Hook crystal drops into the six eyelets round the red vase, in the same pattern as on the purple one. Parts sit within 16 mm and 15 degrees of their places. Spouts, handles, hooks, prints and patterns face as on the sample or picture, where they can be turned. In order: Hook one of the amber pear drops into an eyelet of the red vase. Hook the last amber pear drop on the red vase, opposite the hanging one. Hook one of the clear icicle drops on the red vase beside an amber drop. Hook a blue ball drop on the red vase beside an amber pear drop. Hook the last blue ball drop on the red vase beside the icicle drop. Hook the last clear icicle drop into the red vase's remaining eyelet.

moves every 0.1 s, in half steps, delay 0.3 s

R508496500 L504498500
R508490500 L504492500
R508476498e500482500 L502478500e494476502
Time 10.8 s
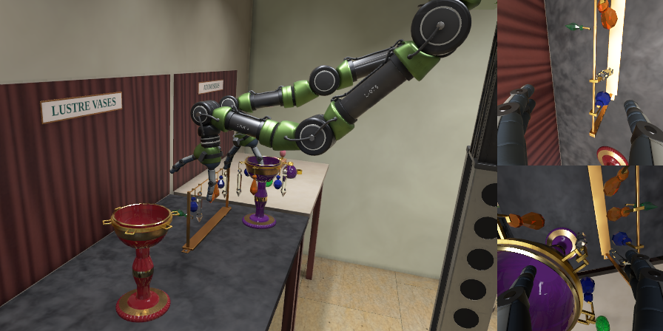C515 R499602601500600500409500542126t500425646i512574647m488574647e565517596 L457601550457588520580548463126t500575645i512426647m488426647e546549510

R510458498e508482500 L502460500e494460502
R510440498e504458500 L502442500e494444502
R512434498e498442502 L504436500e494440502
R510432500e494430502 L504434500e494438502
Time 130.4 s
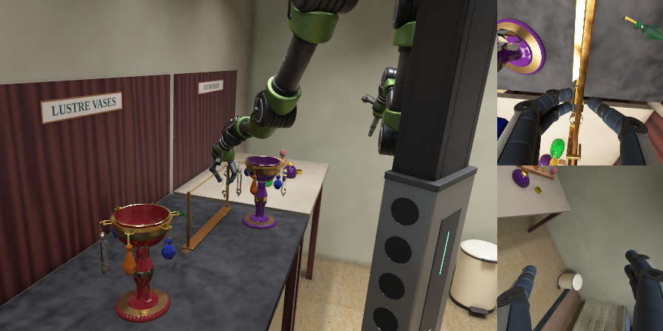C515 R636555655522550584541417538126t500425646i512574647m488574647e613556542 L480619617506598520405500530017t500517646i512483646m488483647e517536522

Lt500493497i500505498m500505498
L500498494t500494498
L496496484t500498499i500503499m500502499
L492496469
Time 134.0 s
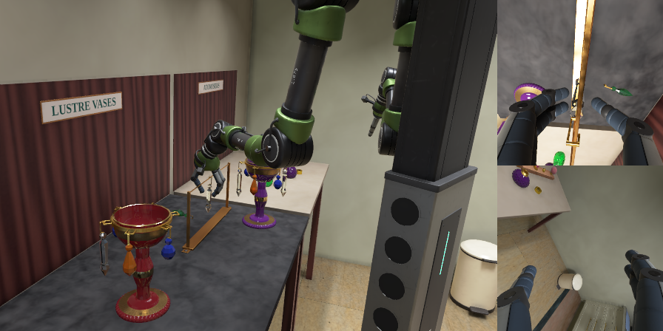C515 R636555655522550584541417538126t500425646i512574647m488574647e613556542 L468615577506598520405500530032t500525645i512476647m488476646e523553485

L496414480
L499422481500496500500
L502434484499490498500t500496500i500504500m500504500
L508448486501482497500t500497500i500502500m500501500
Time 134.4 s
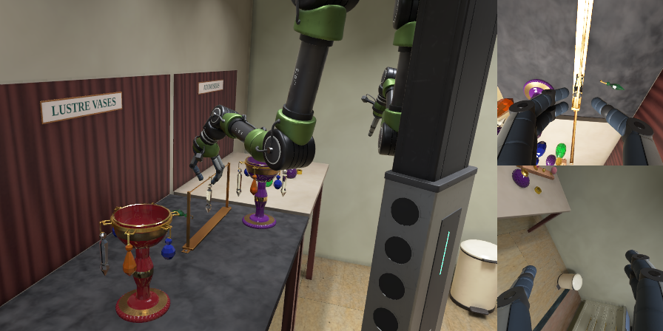C515 R636555655522550584541417538126t500425646i512574647m488574647e613556542 L467601574506598520405500530032t500525645i512476647m488476646e523554483

L513460489501476497500t500494498i500505499m500504499
L518472491504468499500t500499500i500501500m500501500
L521482494504464499500t500497499i500503499m500503499
L524490495504462500500t500501501i500501501m500501501
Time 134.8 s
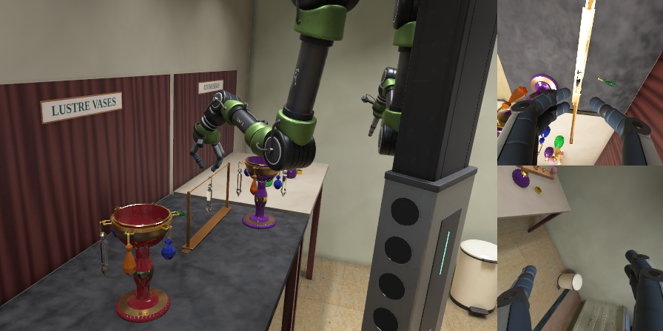C515 R636555655522550584541417538126t500425646i512574647m488574647e613556542 L468591572505598521402501521027t500522645i512478646m488478646e524554483

L525498499504460500500t500499500i500502500m500501500
L526508501507456502500t500502501i500499501m500498501
L526514501507454502500t500500501i500499500m500500501
L526522501508454503500
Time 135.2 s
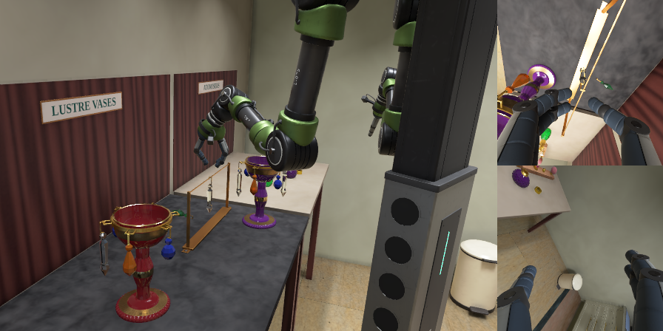C515 R636555655522550584541417538126t500425646i512574647m488574647e613556542 L472589571501597524400501499024t500521645i512480647m488480646e525554482

L527524502508454503500m500501500
L527530502508454505500
L525532503509454507500i500501500
L520536503510454509500
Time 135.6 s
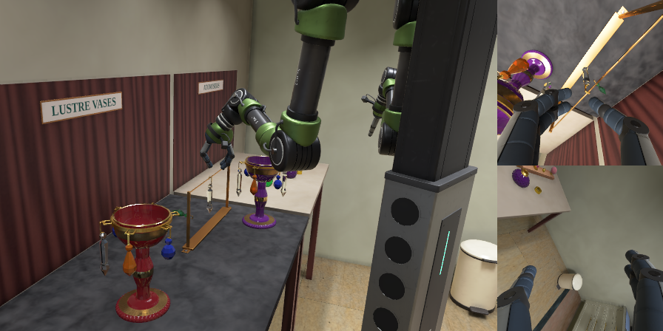C515 R636555655522550584541417538126t500425646i512574647m488574647e613556542 L476592572492596528404500472025t500521646i512479647m488479647e527554482

L516538502512454508500
L511538502513454510500
L507538502513456512500
L503536501513458512500
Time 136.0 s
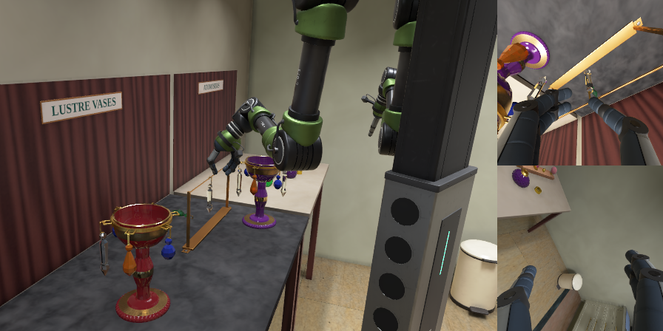C515 R636555655522550584541417538126t500425646i512574647m488574647e613556542 L479598573479593529415498447024t500521646i512480647m488480647e528554483

L498536501513460512500
L494534502513462512500
L492530501511466513500
L490526502511470511500
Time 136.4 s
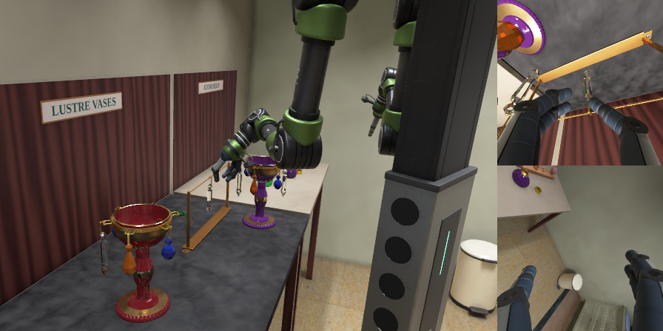C515 R636555655522550584541417538126t500425646i512574647m488574647e613556542 L480604574465589529432497427024t500521646i512480647m488480647e529554486

L487522501510472509500
L487518501509478507500
L489514498507482506500
hold
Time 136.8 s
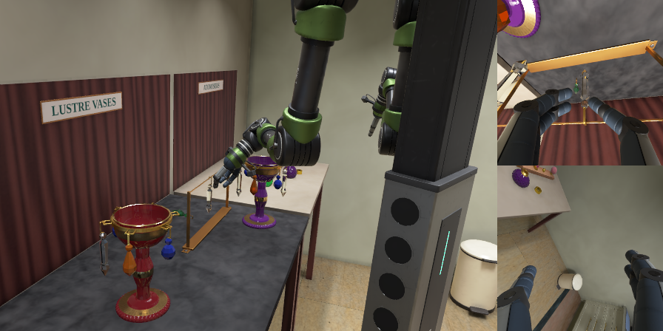C515 R636555655522550584541417538126t500425646i512574647m488574647e613556542 L478609574455585528445498416024t500521646i512480647m488480647e529553489

hold
hold
L499498498
hold
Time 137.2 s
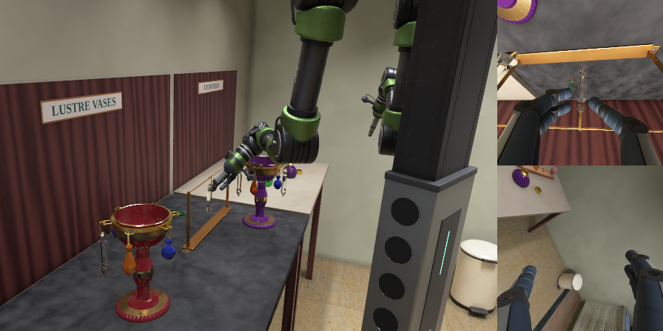C515 R636555656522550584541417538126t500425646i512574647m488574647e613556542 L476611575450582526454499411024t500521646i512480647m488480647e528552492

hold
hold
hold
hold
